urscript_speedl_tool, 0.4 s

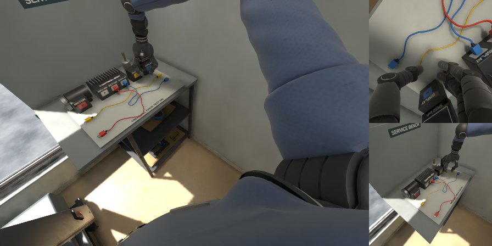R -235 502 788, -9 100 3, -99 -9 -6, 32, tips 0 -28 177, 15 26 178, -15 26 178. Base. Camera 596, 0 79 61, 100 0 0

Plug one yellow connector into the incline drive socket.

speedl(in_tool([-0.100, -0.106, 0.036, 0.17, -0.03, 1.06]), a=5)
rq_move(202)
set_thumb([0.000, 0.000, 0.000])
set_index([0.000, 0.000, 0.000])
set_middle([0.000, 0.000, 0.000])
set_base([0.000, 0.000, 0.000])
